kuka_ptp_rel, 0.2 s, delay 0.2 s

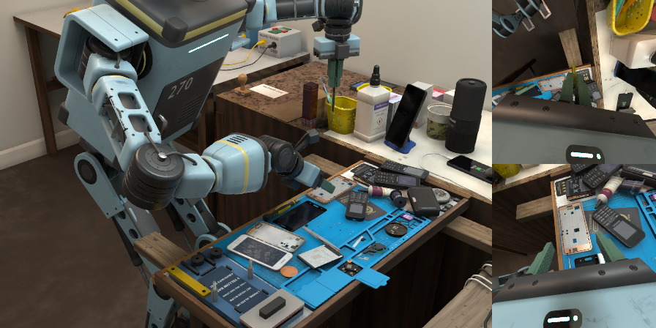R joints 92 36 -92 111 -119 32 5, 460 17 818, 20 74 -64, 96 -27 -1, 79. L joints 114 59 -73 128 97 -102 27, 395 251 990, 1 0 -100, 68 73 1, 6. Torso joints 400. Base. Camera 945 -1145 1535, -45 76 -47, 86 51 0

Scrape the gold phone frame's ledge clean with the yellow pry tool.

R: PTP_REL {A1 -0.62, A2 -4.62, A3 2.43, A4 -1.85, A5 -5.78, A6 7.50, A7 9.86}
R: GRIP(58.9)
L: PTP_REL {A1 -0.09, A2 8.11, A3 2.41, A4 -0.93, A5 3.50, A6 0.11, A7 1.21}
L: GRIP(0.0)
